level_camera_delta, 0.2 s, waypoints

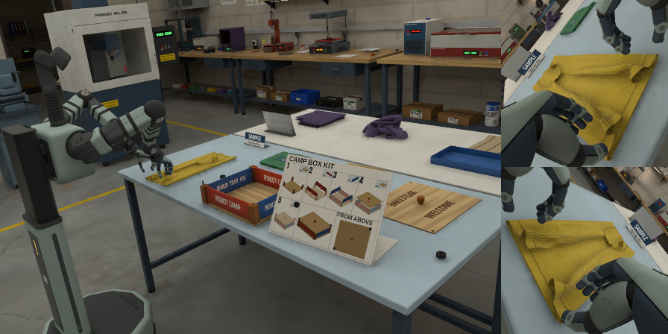R -506 753 2081, -9 100 4, 45 0 90, 32, tips 13 17 105, 17 61 106, 4 62 105, -10 62 103. L -608 755 2187, 4 99 -9, -92 0 -40, 32, tips 13 -17 104, 18 -62 105, 3 -62 105, -11 -62 102. Base. Camera 1613, -3 34 94, 99 10 0

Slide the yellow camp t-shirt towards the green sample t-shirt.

R502522502500500500499t500500500m500500501r500500500 L500522500t500500500i500500500m500500500r500500500 B500500500
